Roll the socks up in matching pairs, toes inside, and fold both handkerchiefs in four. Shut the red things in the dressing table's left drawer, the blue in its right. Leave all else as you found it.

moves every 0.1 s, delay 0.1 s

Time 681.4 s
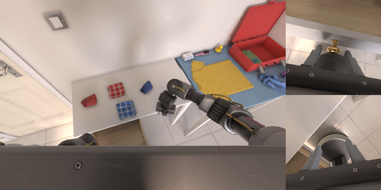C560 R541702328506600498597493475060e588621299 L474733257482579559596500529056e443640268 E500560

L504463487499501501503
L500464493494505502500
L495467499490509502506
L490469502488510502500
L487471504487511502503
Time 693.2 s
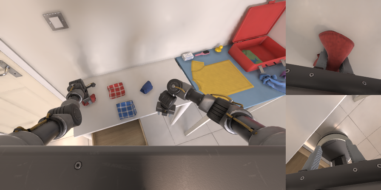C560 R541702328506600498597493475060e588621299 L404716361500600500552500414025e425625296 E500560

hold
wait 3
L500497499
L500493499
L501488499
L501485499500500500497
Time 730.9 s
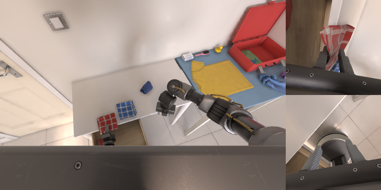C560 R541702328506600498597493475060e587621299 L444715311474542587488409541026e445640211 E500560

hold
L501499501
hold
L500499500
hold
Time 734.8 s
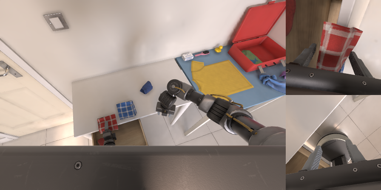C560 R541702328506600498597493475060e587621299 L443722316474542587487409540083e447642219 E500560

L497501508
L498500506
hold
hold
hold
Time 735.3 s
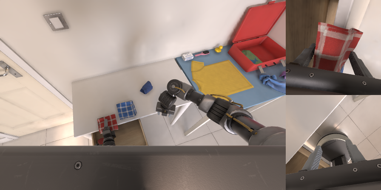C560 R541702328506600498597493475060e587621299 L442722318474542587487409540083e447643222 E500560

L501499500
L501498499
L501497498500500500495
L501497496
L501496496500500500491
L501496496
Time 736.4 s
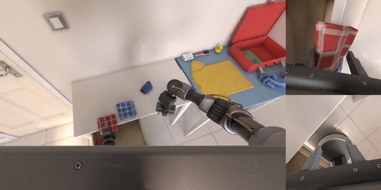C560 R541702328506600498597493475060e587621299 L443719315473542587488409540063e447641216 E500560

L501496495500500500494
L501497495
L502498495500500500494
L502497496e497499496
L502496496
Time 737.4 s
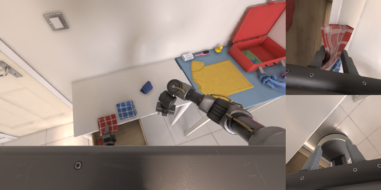C560 R541702328506600498597493475060e588621299 L445715310474542587488409541040e445640210 E500560

hold
hold
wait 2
L500501499500500500492
L499503499501500500484
L500504499
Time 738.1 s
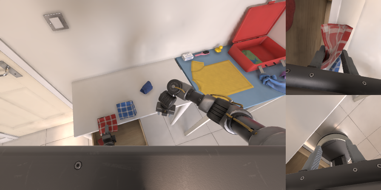C560 R541702328506600498597493475060e587621299 L445715309474542587488409540028e446640210 E500560

L500504499500500500488
L500503499
L500503498500500500495
L501503498
L500502499500500500494
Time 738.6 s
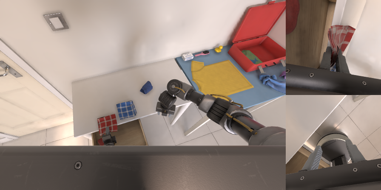C560 R541702328506600498597493475060e588621299 L445717309474542587488409540011e446640211 E500560

L500502500500500500494
L500502499500500500495
L500501499500500500495
L500500499500500500495
hold
hold
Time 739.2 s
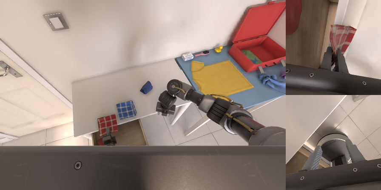C560 R541702328506600498597493475060e588621299 L445718308474542587488409540010e447640211 E500560

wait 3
L500497501497500499500
L500493501494500498500
L500488500491500497500
L500486500489500496500
L500486501488500496500
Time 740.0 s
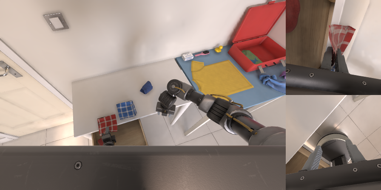C560 R541702328506600498597493475060e588621299 L445714309475551582485414549010e443638206 E500560

L500486501488500497500
L500486501488500497500
L499487502488500496500e494500500
L499488503488500496500e494502504
L499488504488500496500
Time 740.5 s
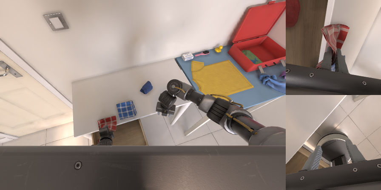C560 R541702328506600498597493475060e587621299 L444707309479570569479428567010e441638205 E500560

L498488505488500496500
L498488505488500496500
L499489504487500497500
L499488504487500497500
L499488504487501497500
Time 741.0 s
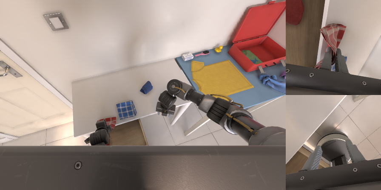C560 R541702328506600498597493475060e588621299 L444701311484585551475447581010e442640212 E500560

L498488505488502497500e496507528
L498488505488502497500e486508535
L499488505488503497500e469507546
L501486506487504497500e441504563
L500487506487504497500e424493572
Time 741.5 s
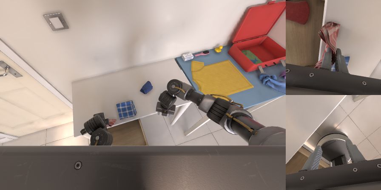C560 R541702328506600498597494475060e587621299 L444693314491594532477467591010e430644233 E500560

L496489505486503497500e434487561
L495489503487503497500e462489539
L497489502489502498500e485493521
L500491501492502499500e496496511
L500495501e499499505
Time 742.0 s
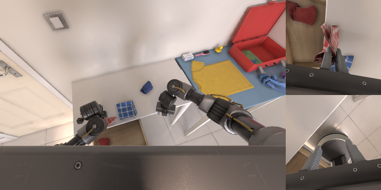C560 R541702328506600498597493475060e588621299 L444688316497599512481488597010e411639252 E500560

Le499500502
hold
hold
hold
hold
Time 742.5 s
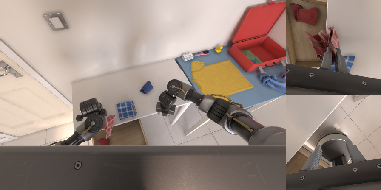C560 R541702328506600498597493475060e588621299 L443687316497599510481490598010e411639253 E500560

hold
hold
hold
hold
hold
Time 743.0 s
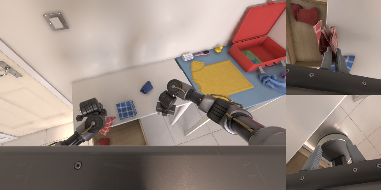C560 R541702328506600498597493475060e588621299 L443687316497599510481490598010e411639253 E500560

hold
hold
hold
hold
hold
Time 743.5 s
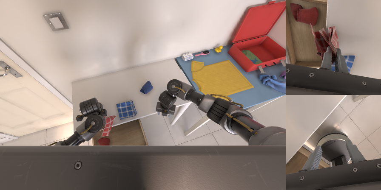C560 R541702328506600498597493475060e588621299 L443687316497599510481490598010e411639253 E500560

hold
hold
hold
hold
hold
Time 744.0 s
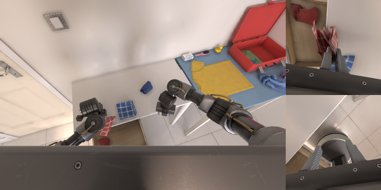C560 R541702328506600498597493475060e587621299 L443687316497599510481490598010e411639253 E500560

hold
hold
hold
hold
hold
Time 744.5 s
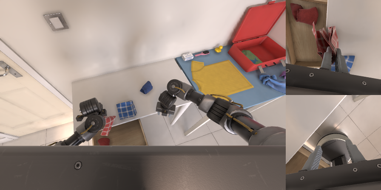C560 R541702328506600498597493475060e587621299 L443687316497599510481490598010e411639253 E500560

L501500499499502500500
L502499498498505499500e504502497
L504498498497508499500e507503495
L505499496496510499500e506502497
L506499495495510500500e504501501
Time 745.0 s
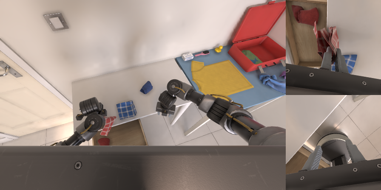C560 R541702328506600498597493475060e588621299 L444686316499600507490493599010e413640252 E500560

L506499496495510500500e503501503
L506499496495511499500e503501503
L505500495496511499500e503500502
L505500494497511500500
L506500494498512500500
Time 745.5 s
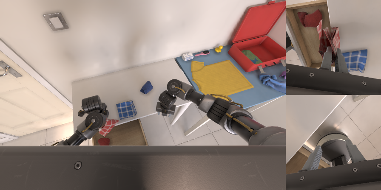C560 R541702328506600498597493475060e588621299 L447686313499600498511502599010e414640253 E500560

L507500494499512500500
L507500493499512500500
L506500492499511500500
L506501492499511500500
L507502491500512501500
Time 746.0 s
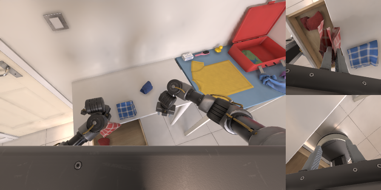C560 R541702328506600498597493475060e587621299 L451686309499600496531504595010e414640251 E500560

L507502491500512501500
L507501490499512500500
L507501491499511500500
L507502491499511500500
L506503491499512500500
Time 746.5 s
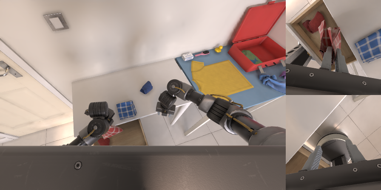C560 R541702328506600498597493475060e588621299 L454687305497600496550505586010e414640249 E500560

L507503490499512500500
L507502491499512501500
L507502491499512501500
L506503492499511500500
L507504493499511500500
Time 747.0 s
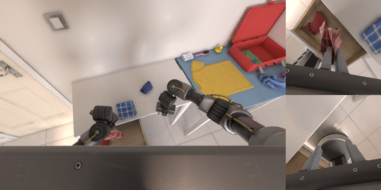C560 R541702328506600498597493475060e587621299 L458689300495600495568507573010e414641247 E500560

L507503494499512501500
L506503494499511502500
L505504495498511502500
L504506495497510504500
L504508495497510505500
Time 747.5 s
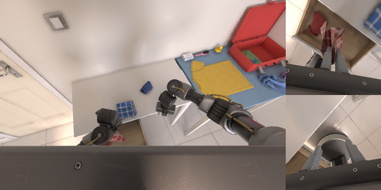C560 R541702328506600498597493475060e588621299 L461692296489599493582513555010e415641248 E500560

L504511496497509506500
L505512496497509506500
L505514496497509506500
L504514497497509506500
L504515497497509506500
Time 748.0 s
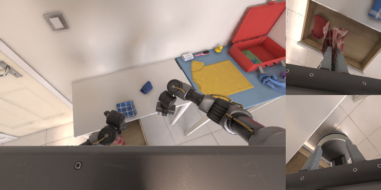C560 R541702328506600498597493475060e587621299 L463698294478597491588524541010e418641253 E500560

L504516497497509506500
L503513498497508505500
L502509500498506503500
L501505500
hold
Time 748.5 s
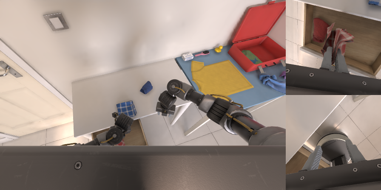C560 R541702328506600498597493475060e587621299 L465704294468594490590534527010e422642255 E500560

L500500499500500500500
hold
hold
hold
hold
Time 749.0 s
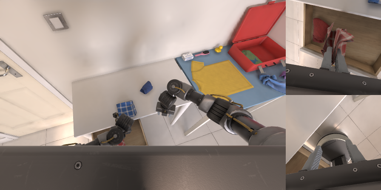C560 R541702328506600498597493475060e587621299 L465704293468594490590534527010e422642255 E500560

hold
hold
hold
hold
hold
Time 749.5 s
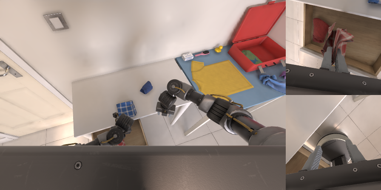C560 R541702328506600498597493475060e588621299 L465704293468594490590534527010e422642255 E500560

hold
hold
hold
hold
hold
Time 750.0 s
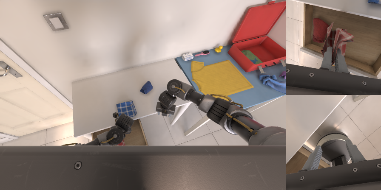C560 R541702328506600498597493475060e588621299 L465704293468594490590534527010e422642255 E500560

hold
hold
hold
L497501500
L494502499
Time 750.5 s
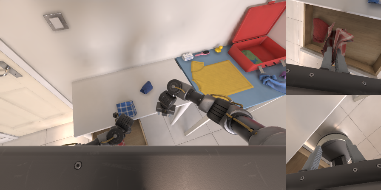C560 R541702328506600498597493475060e587621299 L464705293468594490590534527010e422642255 E500560

L490503498
L488504498
L487506498501500499500
L488507498
L489507497
